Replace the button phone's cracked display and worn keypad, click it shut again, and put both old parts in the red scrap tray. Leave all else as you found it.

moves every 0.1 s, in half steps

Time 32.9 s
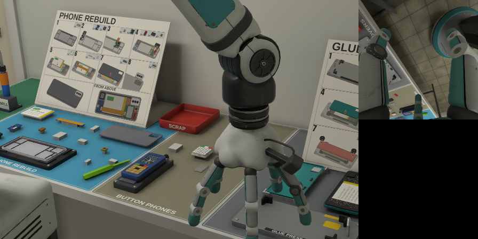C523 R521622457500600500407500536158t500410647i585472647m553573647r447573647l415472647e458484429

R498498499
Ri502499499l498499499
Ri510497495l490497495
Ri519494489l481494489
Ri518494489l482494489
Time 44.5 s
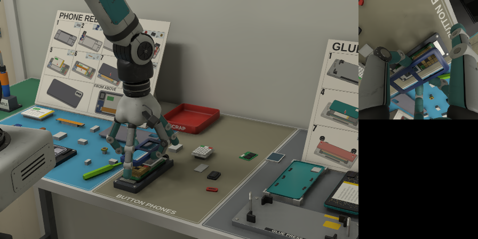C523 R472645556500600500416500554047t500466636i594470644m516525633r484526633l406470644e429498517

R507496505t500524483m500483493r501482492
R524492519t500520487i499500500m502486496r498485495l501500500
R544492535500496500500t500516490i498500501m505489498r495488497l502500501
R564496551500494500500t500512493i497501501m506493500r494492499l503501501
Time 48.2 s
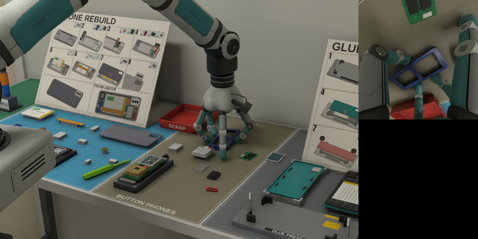C523 R522657599500600500408500540057t500462638i605466636m520529639r481530639l395466636e459536543

Rt500500502m505506503r493505503
Rt500499502m506507503r493505503
Rt500499502
R495502497m506507503r493505503
R495480497t500498502r493505503
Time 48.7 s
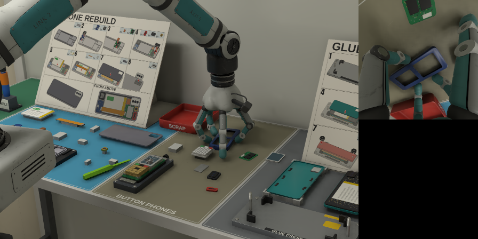C523 R522656599500600500408500540064t500461640i605466636m524533641r476532641l395466636e459536543

R492450494t500503497i507498493m500498497r500499497l492497493
R486418488t500506493m496494494r505495494
R469414474500502500500m495493494r506494494
R442436453500506500500t500503497m498498499r502498499
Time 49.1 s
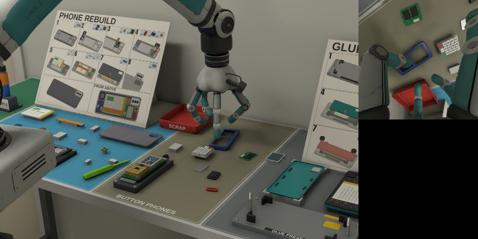C523 R517641595501600500409500541054t500467634i612464630m521529636r479529636l388464630e454525539

R423464439499508502500t500499503i501500500m499499501r501499501l501500500
R414484434499508502500t500496505i501500500m499499499r501499499l499500499
R412496430499510502500t500500499m498497496r502498496l499500499
R411500429500510500500t500502499i499500501m499499499r501499499l499500500
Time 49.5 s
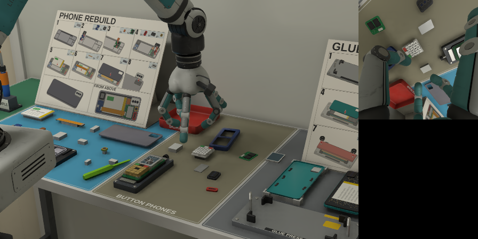C523 R499638581500600500412500547051t500466636i613464629m519527634r480527635l387464629e443510530

R413500428500510500500t500502498i496501503m499499499r501499499l503501503
R413500428499510502500t500501498i500499500m500500499r500499499l501500500
R417508433499508502500t500500499i499500501m499499499r501499499l501500500
R428526443499506502500i498501502l500500499
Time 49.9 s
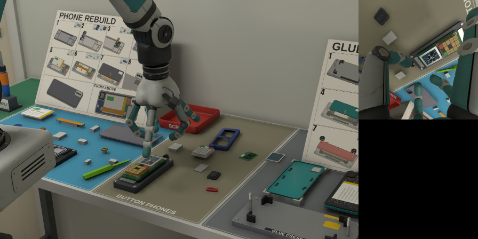C523 R481640566501600500415500553050t500467634i612463630m519526634r481526634l392465633e432501521

R447538456499504502500t500500499i501500499m501500500r500501500l496499496
R473540476t500500499m500500499r500500499l498499498
R491530492500502500500t500501499
R499514497
